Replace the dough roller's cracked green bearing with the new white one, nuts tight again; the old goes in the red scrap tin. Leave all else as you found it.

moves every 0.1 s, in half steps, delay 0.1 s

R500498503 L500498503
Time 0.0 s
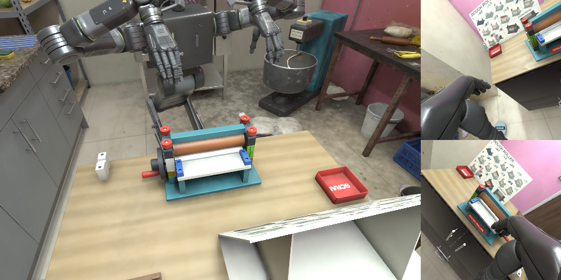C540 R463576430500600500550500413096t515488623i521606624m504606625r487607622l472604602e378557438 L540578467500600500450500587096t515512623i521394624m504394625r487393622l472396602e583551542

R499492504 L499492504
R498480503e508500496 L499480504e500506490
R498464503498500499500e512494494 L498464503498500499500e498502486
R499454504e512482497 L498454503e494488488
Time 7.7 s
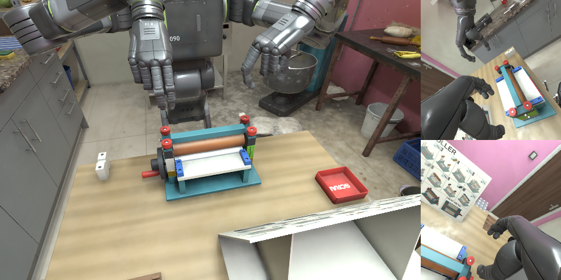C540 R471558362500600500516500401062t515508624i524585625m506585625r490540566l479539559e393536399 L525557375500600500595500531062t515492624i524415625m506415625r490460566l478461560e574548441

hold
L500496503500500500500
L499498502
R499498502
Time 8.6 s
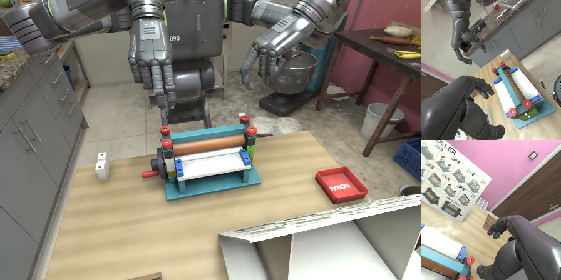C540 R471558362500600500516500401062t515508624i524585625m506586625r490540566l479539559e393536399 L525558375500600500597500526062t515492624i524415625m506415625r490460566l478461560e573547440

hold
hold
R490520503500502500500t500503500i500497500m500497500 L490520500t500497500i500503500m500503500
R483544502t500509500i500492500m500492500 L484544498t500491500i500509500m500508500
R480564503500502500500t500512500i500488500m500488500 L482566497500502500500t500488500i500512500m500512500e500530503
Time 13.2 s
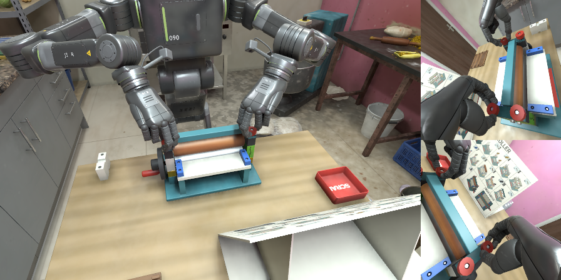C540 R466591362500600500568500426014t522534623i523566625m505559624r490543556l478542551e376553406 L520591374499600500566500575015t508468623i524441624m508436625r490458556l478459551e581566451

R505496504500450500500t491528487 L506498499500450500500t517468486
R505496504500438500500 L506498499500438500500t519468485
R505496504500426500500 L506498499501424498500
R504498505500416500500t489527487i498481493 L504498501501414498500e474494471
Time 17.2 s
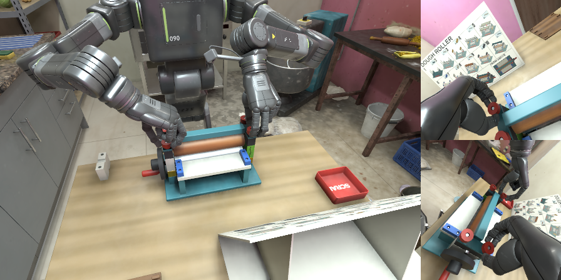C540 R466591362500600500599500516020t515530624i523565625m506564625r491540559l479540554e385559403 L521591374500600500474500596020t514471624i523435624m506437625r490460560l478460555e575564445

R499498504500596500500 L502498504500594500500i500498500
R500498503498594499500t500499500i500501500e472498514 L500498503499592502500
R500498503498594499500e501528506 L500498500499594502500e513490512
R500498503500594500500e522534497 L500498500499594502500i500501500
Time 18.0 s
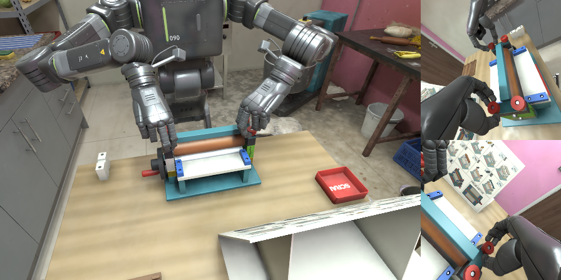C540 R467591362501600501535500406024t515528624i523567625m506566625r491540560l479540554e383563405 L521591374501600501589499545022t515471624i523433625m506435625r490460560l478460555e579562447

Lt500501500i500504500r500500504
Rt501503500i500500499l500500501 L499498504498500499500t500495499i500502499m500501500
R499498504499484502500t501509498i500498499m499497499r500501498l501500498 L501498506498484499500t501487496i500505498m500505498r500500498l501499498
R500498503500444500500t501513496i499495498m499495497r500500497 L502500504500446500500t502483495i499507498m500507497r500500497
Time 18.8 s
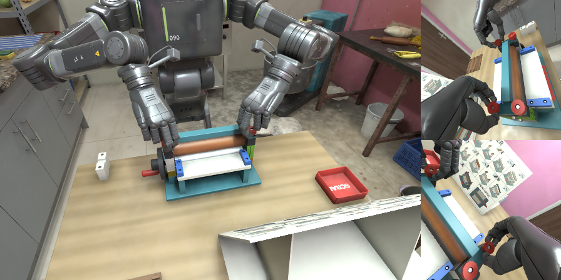C540 R466591362499600500563501422018t515532623i523565625m506564624r490540562l479540556e378560406 L521591374501600500571499571018t514468624i524435625m506436625r490460562l479460556e582562451

R499496502500406497500t501516495r500501497l500500498 L499496502499406502500t503483495i498509498m500508497r500500497l500500498
R499498502500404500500r500501497l500500498 L499496502500404500500l500500498
R500498503500402500500l500501498 L499498502500402500500i498509497r500499497l500499498
R500496503500418500500t500509498i499495499m500495499l500500499 L499496502500418500500t502490498i499505499m500504499r500500499l500500499
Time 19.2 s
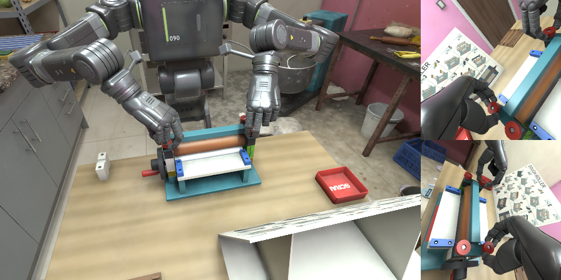C540 R466591362500600500598500482017t515532624i524565625m506563625r490541559l479540554e380559405 L521591374500600500507500600017t515468624i524435625m506436624r490460559l479460554e580562449

R500496503500458500500t500501500i500499500m500499500r500500501l500500501 L499496502500458500500t500499500i500501500m500501500r500500501l500500501
R499496504500508500500t500499500i500501500m500501500 L500498503501508498500t500500499i500499500m500499500
R499498504500560500500t500499500i500502500m500502500 L500498503501558498500t501501499i500498500m500498500
R499498504500590500500t500499500 L500498503500590500500i500498500m500498500
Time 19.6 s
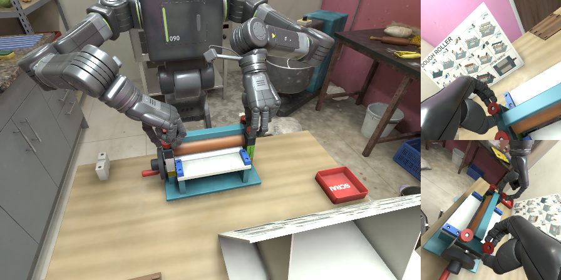C540 R466591361500600500599500514020t515530624i524566625m506564625r490541559l478540554e385560403 L520591374500600500476500597020t514470624i524435625m506436625r490460559l479460554e576563445

R499498504500598500500 L500498503500598500500
R500498503500596500500 L502498501500596500500i501500500e524484521
R500498503500594500500m500499499 L503500500500594503500i500501500m500500499
R500498503498594499500i500499500 L503498500500594503500
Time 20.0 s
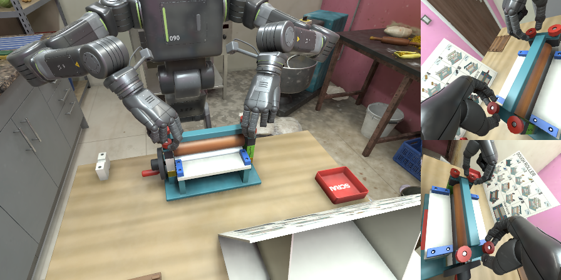C540 R466591362499600501585501448023t515529624i524568625m506566626r490541559l478540554e377559407 L521591374501600501543499590022t515471623i524433625m506434625r490460559l479460554e583561451

R503498502500598500500 L500498500499598502500
R503498502500602500500i500501500m501500500r500499503l501499502 L500496500499602502500t500503501m500498501r500500502l500501502
R500496503499576502500t500501500i500501500r500499507l501499505 L500496500499576502500t500502501r500500507l500501506
R500498503499534502500t501508498i499497499m500497499r500500505l501499504 L499498502500534500500t501494499i499504499m500502500r500500505l500501504
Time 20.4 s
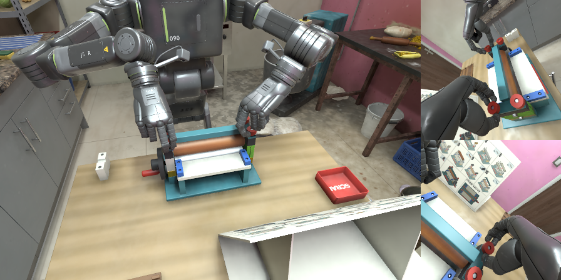C540 R467591362500600500528500404022t515529624i524567625m506566625r490541560l478540555e383559403 L521591374500600500593500538023t515471624i524434625m506433624r491460560l478460554e578561447

Rt501516495i499492498m499493497r500501500l500501500 Lt502485496i499508498m500507498r499499500l501499500
R499498504500498500500t502520494i499491498m499492497r500500497l501500497 L499498504500498500500t502481494i499510497m499509497r500500497l501499497
R499496502500470500500r500500497l501500497 L500498503500472500500t501487496i499508498m500505498r500500497
R500496500502432501500i499492498m500493498r500500497l501501498 L500498503500432500500t502485496i499510498m500505499r500500497l500500498
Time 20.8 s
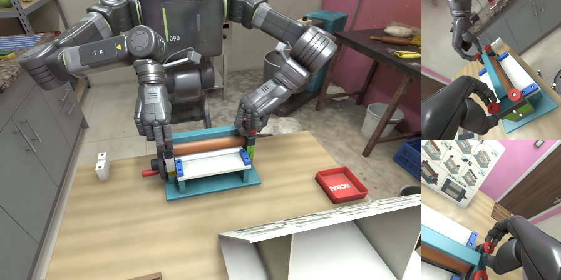C540 R467591362500600500514500401017t515532624i523565624m506564624r490541563l479540557e386559402 L521591374500600500597500524018t515468623i524435625m506436624r490459563l479460557e576561444

R499498502500410500500r500500497l500500498 L499496504498408499500t503484495m500505498r500500497l500500498
R499498502498402499500l500500498e458492519 L499496504498404499500t504483495i498511497m499506498l500499498
R499498502501406498500r500501497l500500498 L498498503500406500500i498512497m499508498r500499497l500499498
R500498500501406498500 L498498503499406502500m500507498l500499498
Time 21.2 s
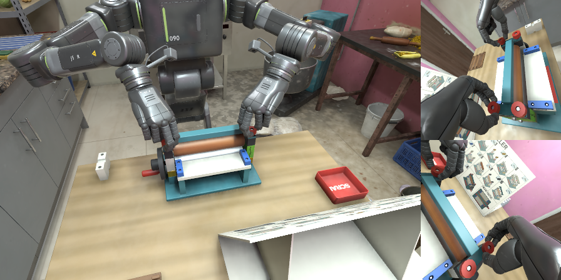C540 R466591362499600500568500426017t515532624i523565625m506564624r490540560l479540554e377558406 L521591374501600500567499575017t514468623i524435625m506436624r490460559l479460554e583561451

R500498500498404499500 L498498503499404502500
R500498503498402499500r499501498l500501499 L498498503500402500500t504484495i498510497m500505498r499499498l500499498
R500498503500404500500t501515495i499492498m500494498 L499498502502404501500t504487496i498508497m500504498
R500498503500430500500t500507498i500496499m500497499r500500499 L499498502500430500500t502494498i499504499m500502499r500499500l501500500
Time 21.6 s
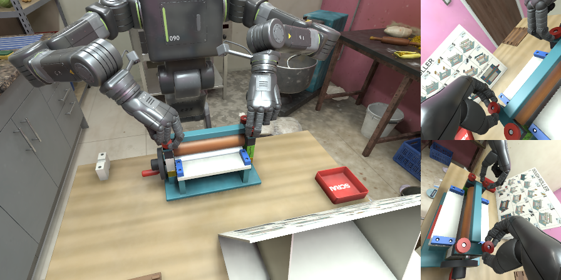C540 R466591362500600500599500488017t515532624i523565625m506563624r490541557l479540552e380559405 L521591374500600500501500600017t514468624i524436626m506437624r490459557l478459552e580560449

Rt500499500i500501500m500501500r501499501l500499501 Lt500499500i501500500m500499500r501501501l500501501
R499498504500526500500t500499500e480494507 L500498503501524498500t501500500i501498500
R499498504499572502500t500499500i500502500m500502500r500500501 L500498503503572500500t501501500i500498500m500498500
R499496504500592500500t501499500i500502500 L500498503501594498500t500501500i500497500m500497500
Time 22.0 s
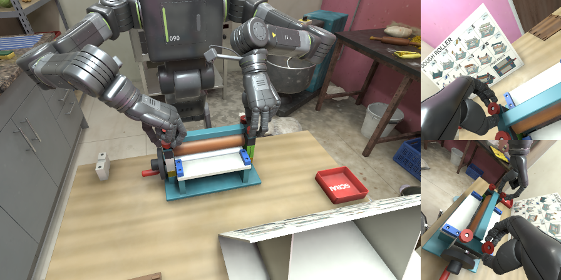C540 R466591361500600500599500510020t515530624i524566625m506565624r491541557l478540552e384559403 L521591374500600500479500598020t513471624i525435626m506436624r491459557l478459552e577561446

R501498506498596499500 L500498503500596500500t499502500
R502498504498592499500i500499500e490518510 L502498501500592500500m500498500e520490517
R500498503500592500500i500498500e514538501 L503500500500592500500t500501500
R502498501500594500500i500497500 L503498500500594503500i499499500m500500501r499500503l500500502
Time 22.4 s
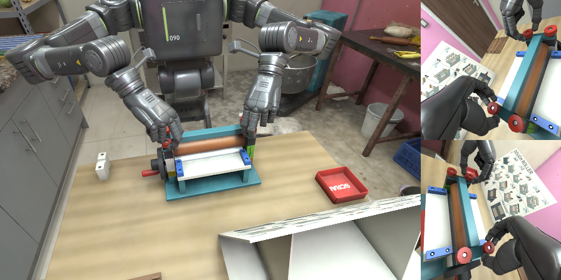C540 R466590362500600500583500445023t516529624i524568625m506567625r490541558l478540553e376559407 L521591374501600500547499588024t513472624i525433626m506433624r491459557l478459552e583560452

R502498501500596500500 L500496500500596503500t501501500l501502503
R500496503500598500500e556494475 L500498500499596502500r500501503l501501505
R500496503500572500500 L499498502499570502500i500501500r500499504
R499496502499532502500 L499496502500532500500t501501500m500499500r500500504l500500503
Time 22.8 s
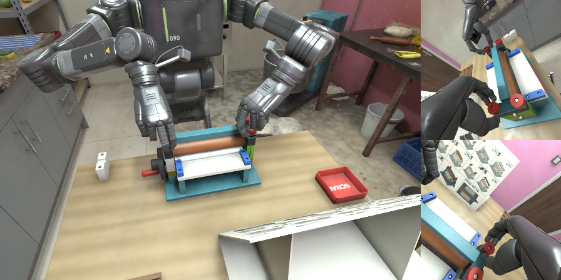C540 R467591362501600500526500404022t516529624i524566625m506566625r490541558l478540553e385562404 L521591374500600500593500536026t514473624i524432626m506433625r490460560l479461555e578560446

Rt500501500 Lr500500504
Lr500500502l500500502
Ri500501501m500500501r500499504l501499504 Li500502500m500501500r500500502
Ri500501500m500501501r500499508l501499507 Lt500496500i500505500m500505500
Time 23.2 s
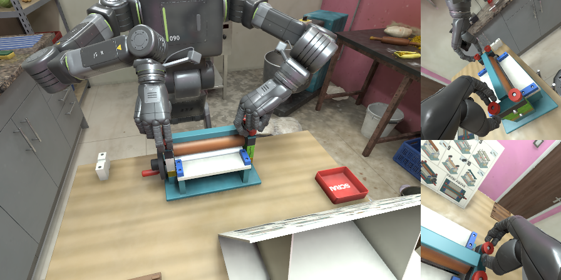C540 R467590362500600500512500401022t515529624i524566625m506566625r490541558l478540553e388562402 L521590374500600500597500523026t515474624i524433626m506432625r490460565l478461558e576559444

R500500503500498500500t500508498i499497499m500497499r500500506l501500505 L500500503500498500500i500504500
R500500503500496500500t501515496i499493498m500494498r499501500l500501500 Li500501500
R499498502500496500500t501516495i499492498m500493497r500500497l501500497 L500498503498496499500i499503499m500501499
R499498502500470500500t501516495i499492498m500494498r500500497l501500497 L500498503498468499500t501491498i499507498m500504498r500500498l501500498
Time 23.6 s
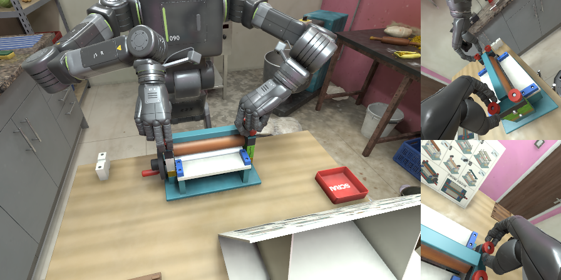C540 R467591362500600500514500401019t515531624i523565625m506565625r490541564l479539558e388562403 L521590374500600500597500524021t515471624i524435626m506436626r490460566l478460559e576560444

R499498502500430500500i499491498m500494498r500500497l501500498 L500500503500428500500t502483495i498510497m500508497r500500497
R499496502500408500500t502517495r500500497l500500498e447490520 L500498503500408500500t502483494i499510497m500508497l501500497
R499498502500402500500t502517494i499490497l500500498 L500498503500404500500t503482494i498512496m499510496r500500497
R499498502500404497500m500493497r500501497l500500498e476486509 L499498504499406502500t503484495i498512497r500500497l500500498e512500514
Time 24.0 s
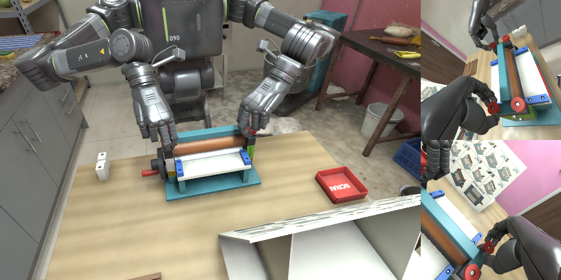C540 R466591362499600500554501416017t515532624i524565625m506564624r490540560l479539555e380561405 L521591374501600501578499563017t514469624i524436625m506437625r490460564l479460557e582560450

R500498500500404497500l500501498 L498498503499404502500m500509497r500500497l500500498
R500498500500406500500 L500498503500404500500t503485495i498511497m500508497r500500497l500500498
R500498503500404500500 L499498502500404500500t503486496i499510497m500507498l500499498
R500498503498404499500t501514496i499491498m500494498r500501499l500501499 L499498502500404500500t502490497i499507498m500505498r500500498l500500498
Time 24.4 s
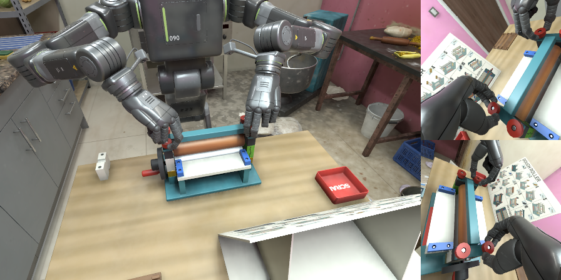C540 R466591362499600500596501472017t516532624i524565625m506564624r490541557l479540552e379559406 L521591374500600500517500598017t514469624i524437626m506437625r490460560l479460555e582559450

R500496503500434497500t500506498i499496499m500498499 L498496503498434499500t501495499i500503499m500502499r500499500l501500500
R500496503500478500500t500499500i500501500m500501500r500500501l500499500 L498498503500478497500t500499500i500499500m500499500r500500501l500500501
R499498504499530502500r500499501l500499501 L500498503501530498500t501500500i500498500m500498500
R499498504499574502500t500499500i500502500m500502500 L500498503503576500500t501501500i499497500m500498500l500500501
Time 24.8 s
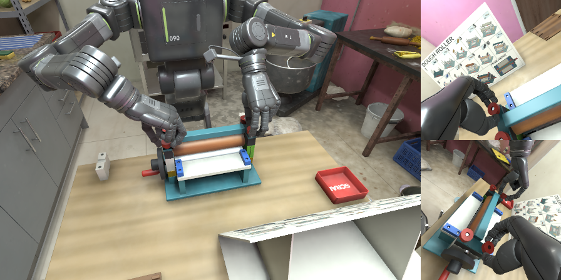C540 R466590361500600500598500518019t515531624i524566625m506565624r491542557l478541552e386560403 L520591374500600499471501596019t514471624i524437626m506437625r491459559l479460554e576560444

R501498506500596500500 L502498504500596500500t500501500i499497500m500497500
R502498504500598500500 L502498504499598502500t499502500e532488531
R500498503500594500500 L502498501499596502500t500501500i500499500m500498500
R500498503498596499500i500499500m500499499 L501496498499596502500
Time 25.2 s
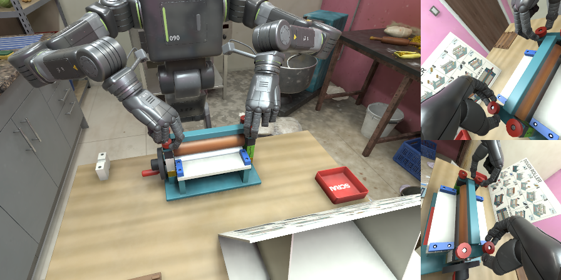C540 R466591362499600500590501457022t515530624i524568625m506567625r491541558l478540552e377559406 L521591374501600501533499594024t514472624i523433626m506433625r491460560l479460554e583559451

R500498503498596499500m500499500 L500498500500594500500r500500501
R503496502500596500500m500499500 L500496500500596500500i500499500l500501501
R502496501500594500500i500498500m500502501r499499508l501499507 L500496500499594502500t501498500i500504499m500502500r500500506l500501505
R502496501500562500500t500501500m499500500 L499496502499564502500i500503499m500501500
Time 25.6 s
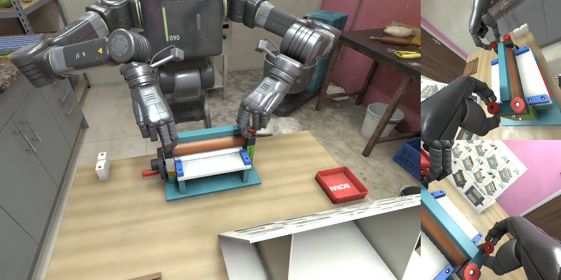C540 R466591362500600500540500408022t515530624i524567625m506567625r491541558l478540552e381559404 L521591374501600500587499550025t515473624i523432626m506433625r491460561l479460555e580559448

R500498503500522500500t501509498i499495499m500496499r500500504l501500504 L499498502t501493499i500505499m500503499r499500503l500500502
Rt502517495i499493498m500492498r500501498l500501498 L500498503500502500500t501486496i499508498m500506497r499500498l501499498
R499498504502494501500t502519494i499492497m500492497r500500497l501500497 L500498503500492500500t501485496i499509498m500507498r500500497
R500498503502460501500t502518494i499490497m500493498r500500497l501500498 L500498503500460500500t502485495m500506498r500500497l501499497e524496521
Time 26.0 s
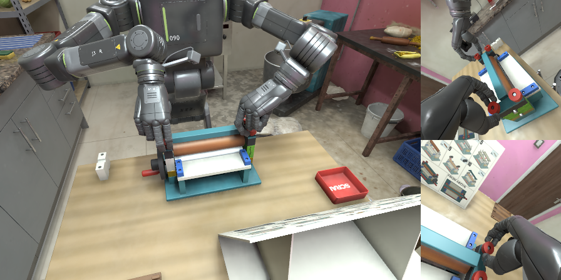C540 R467590362501600500513500401018t515531624i523565625m506564624r490540564l479539558e387559402 L521591374500600500597500524019t515469624i524435625m506436624r490460565l479461558e576559444

R499498502500422500500r500500497l501501498 L499498504500424500500t502489497i499507498m500504499r500500497
R499498502498406499500l500500498 L499498504500408500500t502488497i499508498m500504499r500500497l500500498
R499498502498408499500r500501497l500500498e462490517 L498498503500408500500t502486496i499509498m500505498r500500497l500500498
R499498502500408500500l500500498 L498498503500406500500t503484495i499510497m500507498r500499497l500500498e501524508
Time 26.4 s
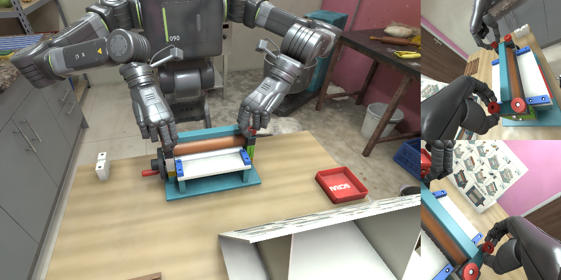C540 R466590362500600500557500418017t514532623i524565625m507564624r490540560l479540554e379559406 L521591374500600500576500565018t514469624i524436625m506436624r490460561l479460555e583558451

R499498502500408500500 L498498503500406500500t504483494m499507497r500499497l500499498e483540492
R499498502500406500500r500501498l500501498 L498498503500404500500i498509497l500499498
R500498503500402500500 L498498503498402499500r500499498
R500498503501404498500t502513496i499492498m499495498 L497498500498406499500t503487496i498508498m500505498e457494458
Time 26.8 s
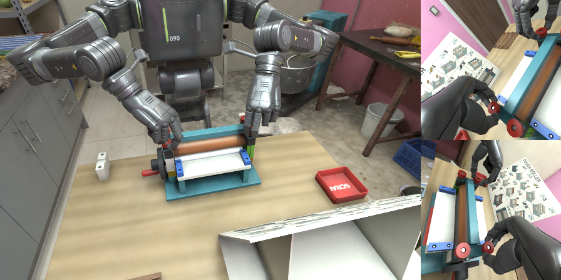C540 R466590362499600500596501473017t514532623i524565625m507564624r490541558l479540552e378558406 L521591374500600501516499599017t514468624i524436625m506437624r490459557l478459552e581562450

R500498503500438497500t501505499i499497499m500498499r500500501l500500501 L499496502500438500500t501495499i500503500m500502500r500500501
R500498503498482499500t500499500i500501500m500501500l500499501 L499496502501482498500t499500500i501500500m500499500l500500501
R499498504499534502500 L500498503501534498500t500501500i501498500m500498500
R499498504500578503500t500499500i500502500m500502500 L500498503501578498500i500498500m500498500
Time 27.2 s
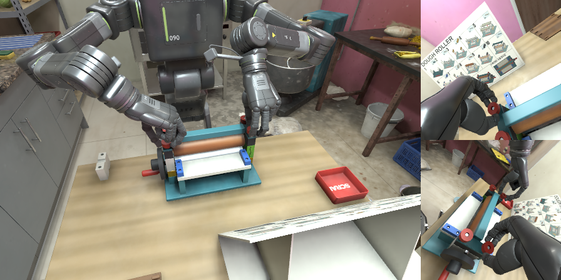C540 R466590361501600500598499518019t515531624i524566625m506564624r490542558l478540552e385559403 L520590374499600500472500596019t514470624i524436626m506436624r490459558l478459552e576562445

R499498504500596500500 L503498502500594500500t501501500i500498500m500498500
R501498506498592499500 L502498501500594500500e531486528
R502498504500592500500e495520506 L502498501499594502500
R500498503500594500500i500499500e518538499 L503496500499594502500
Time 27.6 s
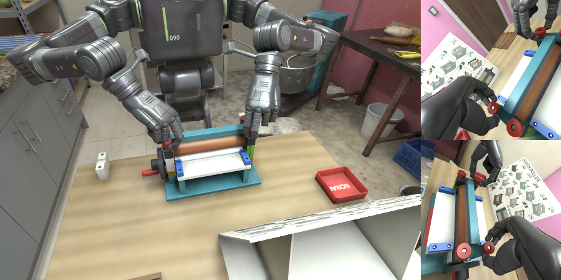C540 R466591362499600500590500456022t515530624i524568625m506567625r490542558l478540552e376558406 L521591374501600501534499594023t514471624i525434626m506434624r490459558l478459553e582560451

R502498501500596500500 L503500500499596502500t500501500i500499500r500500502l500500502
R502496501500598500500 L500498500499596502500r500500503
R502496501500594500500i500499500m500501500r500498508l501499507e554492475 L499498502500592500500t501498500i499503500m501500501r500501508l501502507
R500496503499560502500 L499496502500562500500t501497500i499505500m501503501
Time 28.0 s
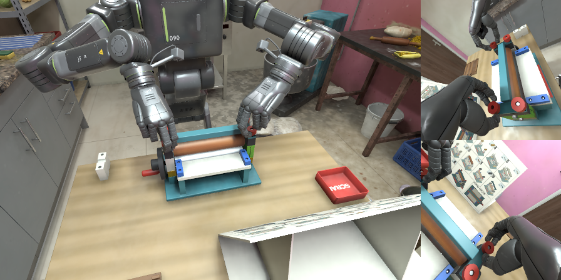C540 R466590362500600501539500408022t515530624i524567625m506567624r490542558l478540552e383563405 L521591374500600500587500549024t514472624i525433626m506434624r490459560l478459554e580560448

R500498503499522502500t501508498i499496499m500497499r500500505l500500504
Rt502516495i499493498m500493498r500501498l500501498 Lt501495499i499503499m500501499r499500500l500500501
R499498504500494500500t503519494i499492498m500492498r500500497l501500497 L500498503500492500500t501488497i499506498m499504498r500500497l500500497
R499498502502460501500i499492498r500500497l501501497 L500498503500460500500t502481494i499509497m499507497
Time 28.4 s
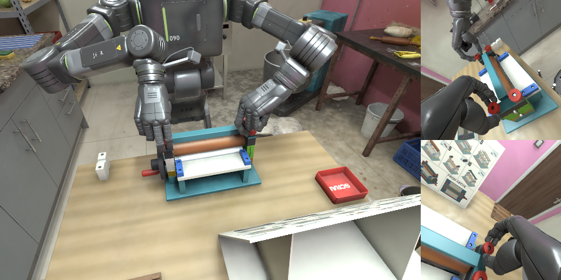C540 R467590362500600500513500401018t514531623i523565625m506564624r490541564l479539558e387562403 L521590374500600500597500524020t515471624i524435626m507435625r490460566l479461560e576560444

R499498502502422501500i499491498m499494498r500500497l501501498 L500498503500424500500r500500497l501500497
R499498502500404500500l500500498 L499498504498406499500t502486496m500505498r500500497l501499497
R499498502498404499500r499500497l500500498e461486516 L498498503500404500500m500506498r500500497
R499498502500406497500t502517495i499490497m500494498l500500498 L498498503499406502500t502484495i498510497r500500497l500500498
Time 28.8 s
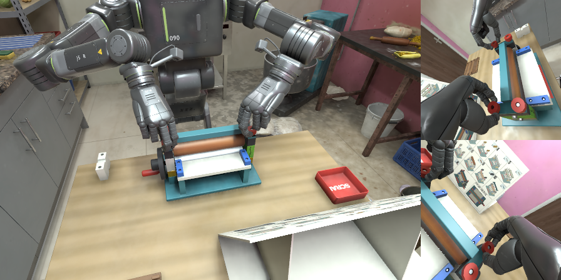C540 R466590362499600500558501419017t515532623i524565625m506563624r491540560l479540554e379561406 L521591374501600500575499566017t514468624i524436625m506436624r490460562l479460556e582560451

R500498500501406498500r500501497l500501498 L498498503499406502500t503482494i498511497m500507497r500500497l500500498
R500498500500406500500 L499498502500404500500i498510497l500500498
R500498503500400500500 L499498502500400500500t504483494r500499498l500499498
R500498503498406499500t501512496i499493498m500496498 L499496502500406500500t502488496i499507498m500505498
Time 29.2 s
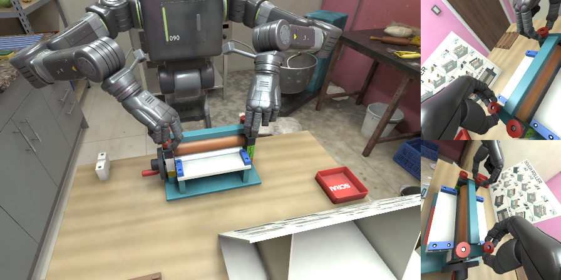C540 R466590362500600500597501476017t515532624i524565625m506563624r490541557l479541552e379560406 L521591374500600500514500599017t514468624i524436625m506437624r490460559l479460553e582559450

R500498503498444499500t500503499i500498499m500499499 L499496502500442500500t500496499i500502499m500501499r500500501l500500501
R499498504500492500500t500499500i500501500m500501500r500500501 L499496502501492498500t499500500i500499500m500499500
R499498504499544502500t500499500i500501500m500501500 L500498503501546498500t501500500i500498500m500498500
R499498504499584502500t500498500i500502500m500502500e447490520 L500498503501582498500t501501500i500497500m500498500
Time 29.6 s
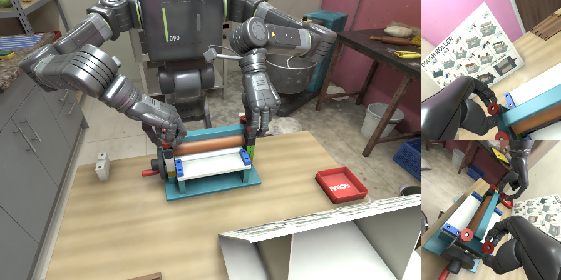C540 R466590361500600500599500516019t514531624i524566625m506564624r490541557l479541552e386560403 L520590374500600500474500596019t513470624i524436625m506436624r491460559l479460553e577559445

R501498506500596500500t501499500m500501500 L502498504500596500500m500498500
R501496506501596498500e472498514 L503498502500598500500t500501500m500498500e527492528
R500498503498594499500i500499500 L503498500502596501500
R500498500498596499500 L501498498500594503500
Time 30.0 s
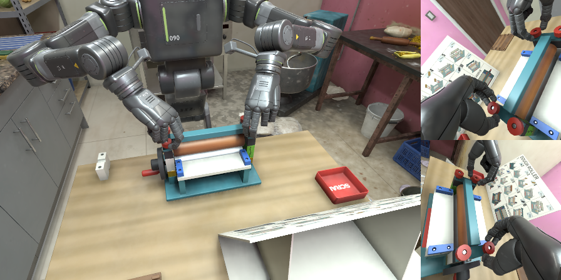C540 R466590362499600501588501452023t514530624i524568625m506567624r491541558l479541552e377559406 L521590374501600500539499592023t514471624i524433625m506433624r491460559l478460553e583559452

R502498501500596500500 L500500500500596503500t500501500m500501500r500500502l500500501
R503498502500596500500 L502498501499596502500t501502500m500500501l501502503
R503496502500588500500m500499500 L499496502499588502500
R500496503500550500500m500498500 L499496502499550502500r500500502l500501502
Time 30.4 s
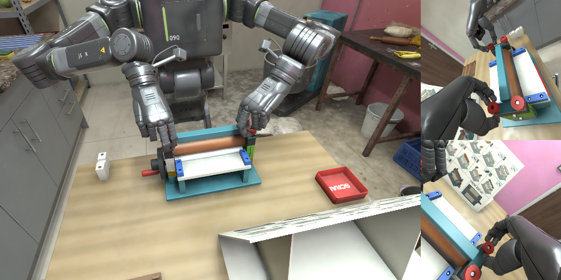C540 R467590362500600500535500406022t515529624i524567625m506566624r491541558l479541552e382560404 L521590374500600500590500544024t514472624i524433625m506433625r491460561l479460555e580559448

R499498504499516502500 L499496502500516500500l500500502
R499498504 L499498504r500500502
Lr500500502l500500502
Rt501502500i500497500m501498501r500499508l500498508 Lt500497500i500503500m500504500r499500503l500499502
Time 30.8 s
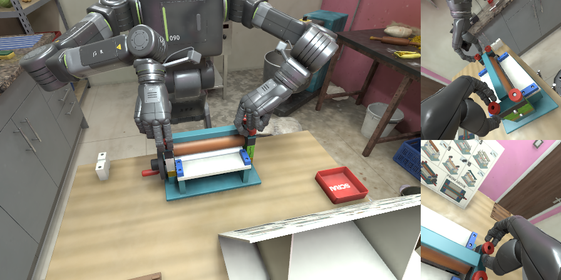C540 R467590362500600499513499401022t514529624i524567625m506565624r491541558l479541552e387560402 L521590374500600500597500523026t515474624i524433625m506433625r491460563l479462557e576559444

Rm501502501 Lt500496500i500505500
R499498502502498501500t501500500i499501500m500501500 L500498500500498500500i500504500
Rt501506499i499499500m500498499r499500501l500501500 Lt501497499i499501499m500502499
R500498503500486500500t501511497i499496499m499495498r500500497l501500497 L500498503498486499500t501490497i499504498m500505497r500499498l500500498
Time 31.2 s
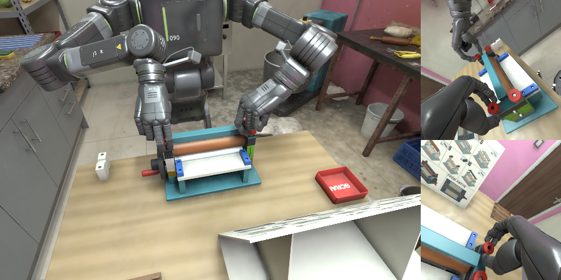C540 R467590362500600500514500401021t515529624i524566625m507566625r491540565l479539559e387560402 L521590374500600500597500524021t515471624i524436626m506435626r490460566l479461559e576559444

R499498502500448500500t501508498i500496499m500496499r500500497l501501497 L500498503498448499500t502483494i498508497m499508496r500500497l501500497
R499498502500416500500t501509498i499495499m500496499r500500497l501501497 L500498503500416500500t502483495e543492540
R499498502498404499500t501511497r500500497e449494522 L499496504500404500500i499509498m500508497r500500497l501499498
R499498502500406497500t500514496i499493498m500494498l500500498e465486514 L499496504500406500500r500500497l501500498e513514520
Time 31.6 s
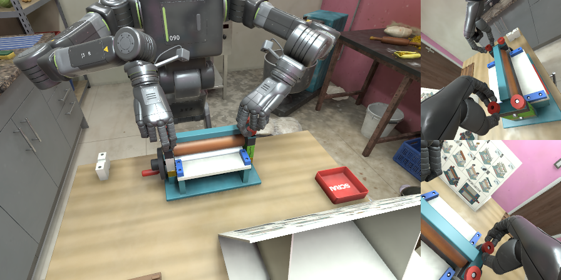C540 R466590362499600500547501412018t516531624i524566625m506564625r490540562l479540556e381560405 L521591374501600500583499556018t515469623i523436625m506437624r490460563l479461557e581559449

R499498502501404498500t501515495i499491497m500493497r500500497l500500498 L498498503499404502500l500500498
R500498500501406498500t501516495l500500498 L498498503499404502500m499508497r500499497l500500498e486516489
R502498501501404498500r500501497l500501498 L498498503500404500500
R500498503498402499500l500501498 L499498502500402500500t502484495r500499497l500499498
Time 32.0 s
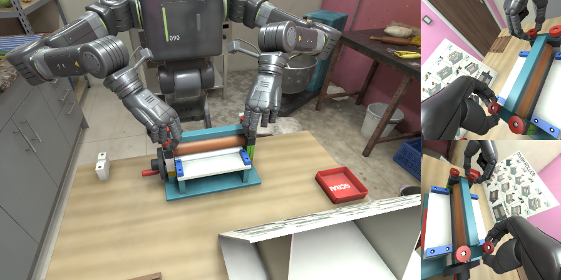C540 R466590362499600501593501463017t516532624i523565625m506564624r490540559l479540553e377558406 L521590374500600500527500596017t514469623i524436625m507437624r490460560l479460554e582561451

R500496503498416499500t500509497i499495499m500496499r500500499l500500499 L499496502501416498500t501490497i499505498m500505498r500500499l500500499
R500496503500456500500t500502500i500499500m500499500r500499501l500499501 L499496502501456498500t500498500i500501500m501500500r500501501l500500501
R500498503500502500500t500499500i500501500m500501500 L499498502501502498500t500501500i500499500m500499500
R499498504499554502500t500499500i500501500m500501500 L500498503501554498500i500498500m500498500r500500501
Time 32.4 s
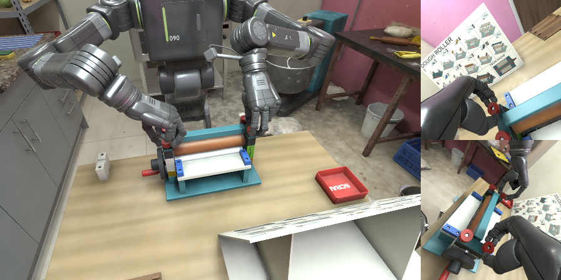C540 R466590361500600500598500518018t515532624i523566625m506564625r491540558l478540552e386559402 L520590374499600500472500596019t514470624i524437625m506437625r490459558l478460553e575562444

R499498504499588502500t500499500i500502500m500502500 L502498504501586498500t501500499i500497500m500498500
R501498506498596499500 L502498504500596500500m500498500e536494535
R502498504498596499500m500500499e478506513 L502498501499598502500e528484523
R500498503500594500500i500499500m500499499e508530503 L502498501500596503500
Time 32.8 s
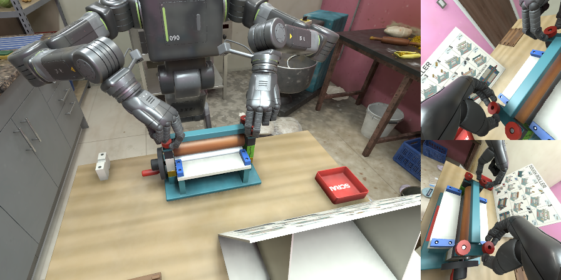C540 R466590362499600500594501465023t515530624i523568625m506567625r491540559l478540553e377558406 L521590374501600500524499597022t514471623i524433625m506434625r490460559l478460554e582561451

R500498503501594498500i500498500 L502498501502594501500
R502498501501598498500 L501498498500596500500t500501500r500500501
R502498501500598500500 L500498500499598502500
R500496503499580502500t500501500i500496500m500497501r499500508l501499507e552492477 L499498502499580502500t500499501i499504500m500504500r500500507l501501505
